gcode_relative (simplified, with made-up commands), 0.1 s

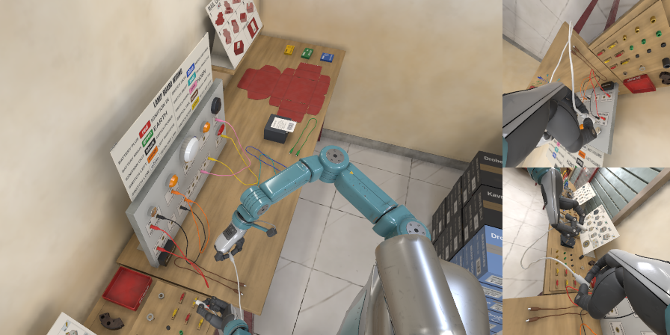R 532 -98 290, -1 0 -100, 63 78 0, 0, tips 20 36 105, 19 56 107, 7 45 63. L 556 68 306, 99 -17 0, 12 70 71, 1, tips 17 -35 106, 18 -56 109, 6 -45 63. Base. Camera 308 366 1329, 20 -61 -77, -95 -32 0

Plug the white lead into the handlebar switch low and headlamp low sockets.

T2 G91 G1 X0.0 Y0.0 Z0.0 A0.0 B0.0 C0.0 S0.0
M100 (base) 5.2 -21.3 0.0
